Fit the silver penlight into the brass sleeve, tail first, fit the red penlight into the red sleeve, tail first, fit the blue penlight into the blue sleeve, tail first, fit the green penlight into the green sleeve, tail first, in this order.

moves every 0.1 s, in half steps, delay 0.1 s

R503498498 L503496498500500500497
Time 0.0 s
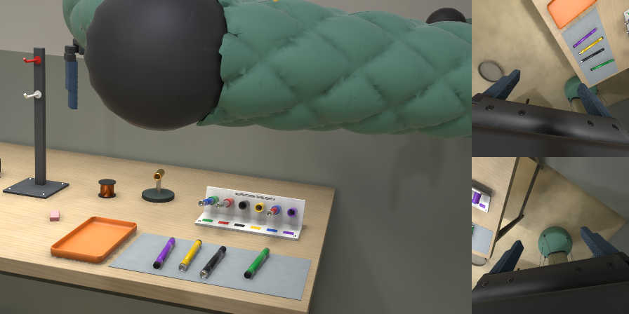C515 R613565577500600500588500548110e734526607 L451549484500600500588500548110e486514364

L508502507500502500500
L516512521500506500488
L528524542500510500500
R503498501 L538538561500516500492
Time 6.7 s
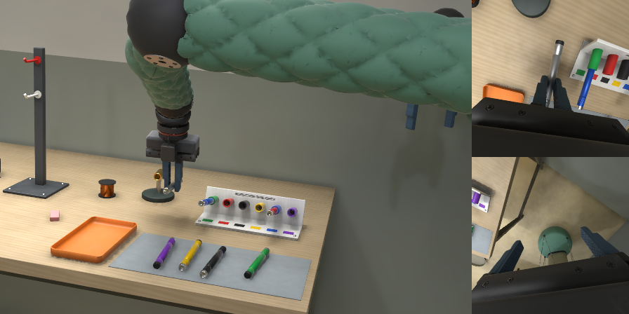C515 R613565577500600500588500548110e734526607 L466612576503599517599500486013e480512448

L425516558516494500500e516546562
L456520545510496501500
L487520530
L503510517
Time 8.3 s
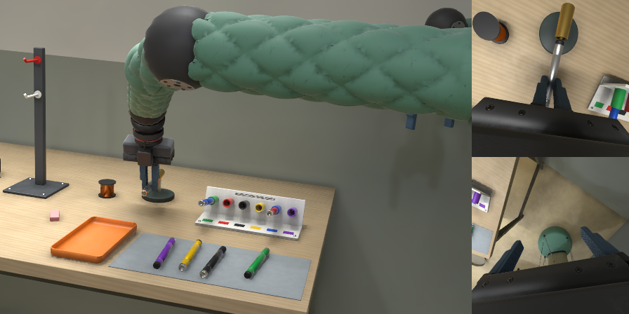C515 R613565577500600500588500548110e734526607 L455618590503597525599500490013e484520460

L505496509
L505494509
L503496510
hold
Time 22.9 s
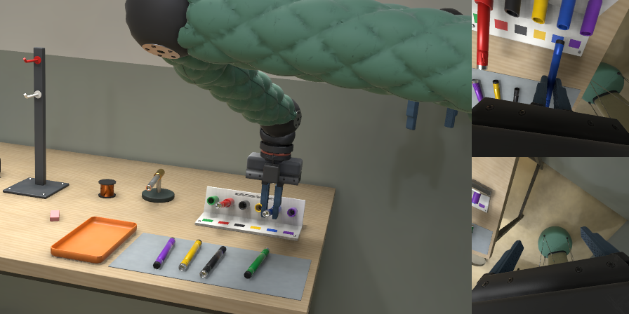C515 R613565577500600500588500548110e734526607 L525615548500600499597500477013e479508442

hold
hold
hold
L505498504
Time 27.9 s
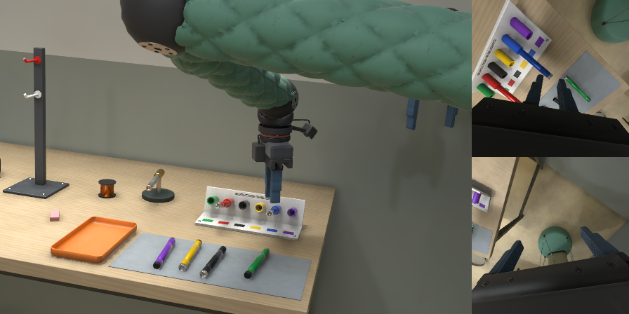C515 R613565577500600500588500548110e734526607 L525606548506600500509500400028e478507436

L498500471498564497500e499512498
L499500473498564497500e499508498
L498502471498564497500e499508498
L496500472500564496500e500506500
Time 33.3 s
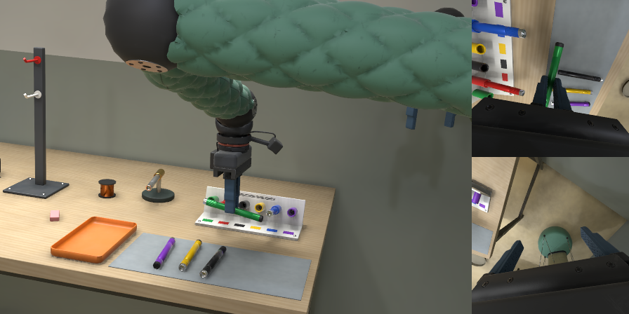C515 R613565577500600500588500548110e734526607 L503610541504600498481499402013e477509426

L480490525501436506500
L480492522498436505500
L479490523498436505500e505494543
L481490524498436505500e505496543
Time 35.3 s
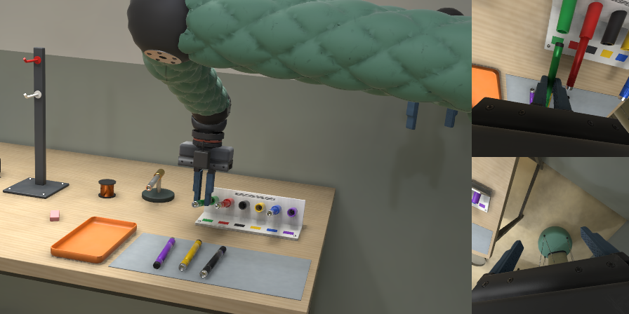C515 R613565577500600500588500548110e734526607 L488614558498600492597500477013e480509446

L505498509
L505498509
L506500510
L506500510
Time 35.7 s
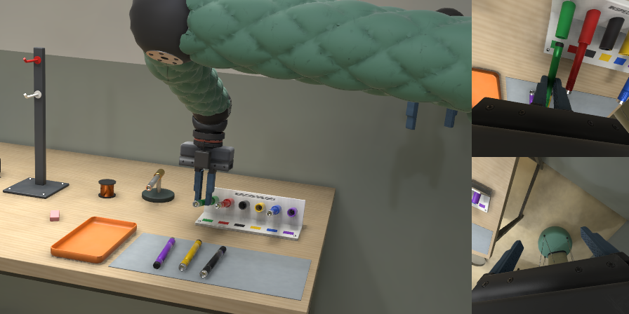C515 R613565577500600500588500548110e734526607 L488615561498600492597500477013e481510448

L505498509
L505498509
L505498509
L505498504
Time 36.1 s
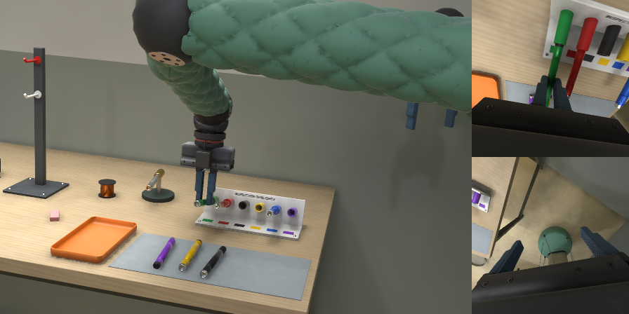C515 R613565577500600500588500548110e734526607 L489615563498600492597500477013e481510450

hold
hold
L506498510
L507502521
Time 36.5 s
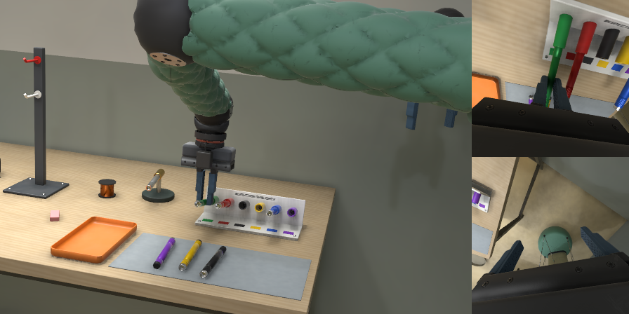C515 R613565577500600500588500548110e734526607 L489616564498600492597500477013e481511452

L510504526e515510551
L510504526
L507502521
L507500517
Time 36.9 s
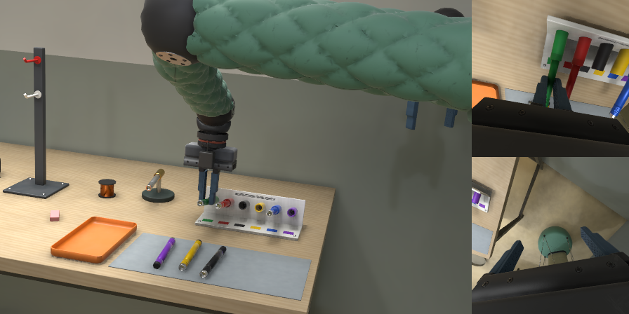C515 R613565577500600500588500548110e734526607 L491617570498600492597500477013e483511458

L505498509
L504498503500500500515
hold
hold
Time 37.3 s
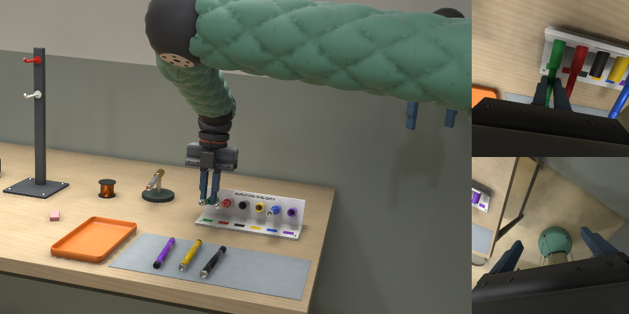C515 R613565576500600500588500548110e734526607 L491618571498600492597500477021e484512459

hold
hold
hold
hold
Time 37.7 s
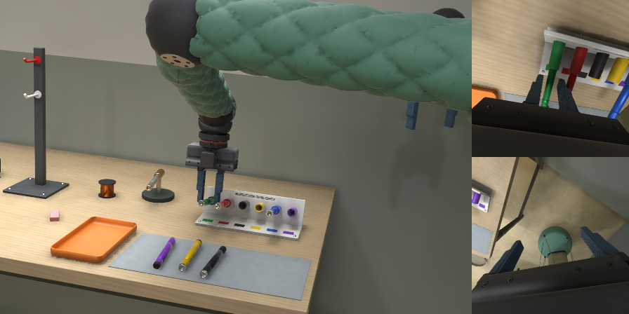C515 R613565577500600500588500548110e734526607 L491618572498600492597500477028e484512459

hold
L503476501
L503452501500500500507
L503422496e503474501
L500402488500500500525e501460490
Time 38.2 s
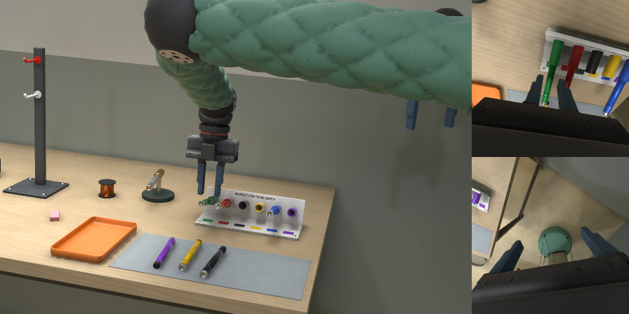C515 R613566577500600500588500548110e734526607 L491609572498600492597500477036e483508457

L497390474e498460480
L494398464498500501507e496468472
L494424469e497480479
L497448479e500488491
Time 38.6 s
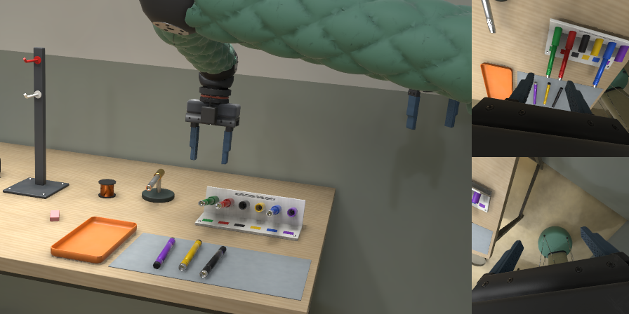C515 R613565576500600500588500548110e734526607 L490588566498600492597500477061e482499447

L500472491
L503490498500500500500
hold
hold
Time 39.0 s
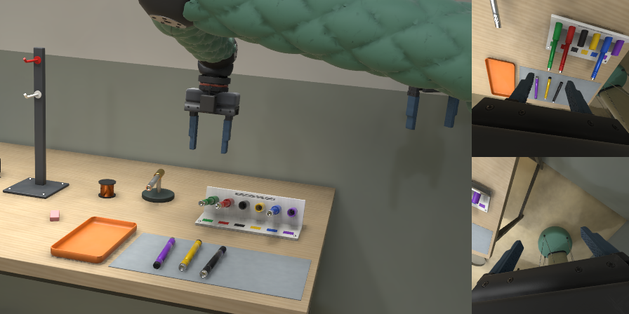C515 R613566577500600500588500548110e734526607 L489585565498600492597500477061e481498446

hold
hold
hold
hold
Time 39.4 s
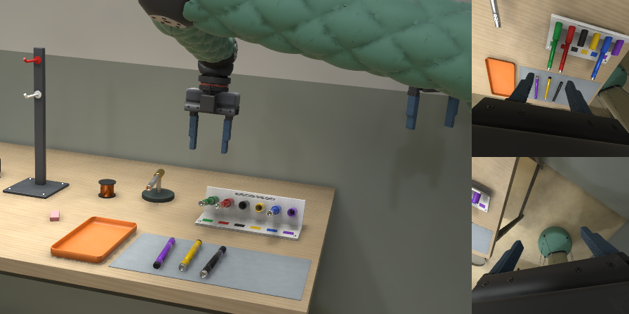C515 R613565577500600500588500548110e734526607 L489585564498600492597500477061e481498445

hold
hold
hold
hold
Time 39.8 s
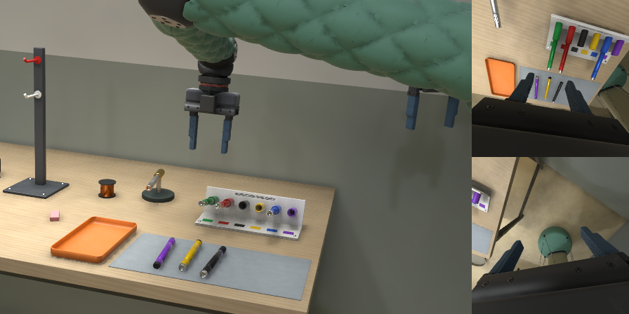C515 R613565577500600500588500548110e734526607 L489585564498600492597500477061e481498446

hold
hold
hold
hold
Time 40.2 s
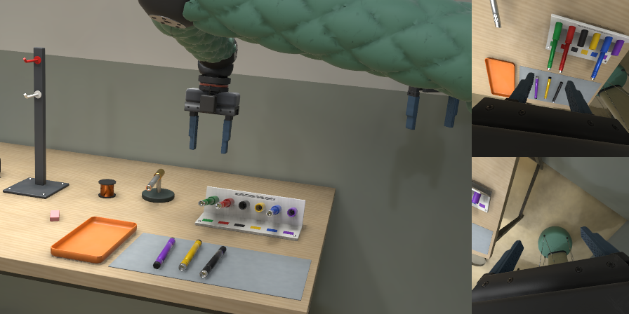C515 R613565577500600500588500548110e734526607 L489585564498600492597500477061e481498446

done
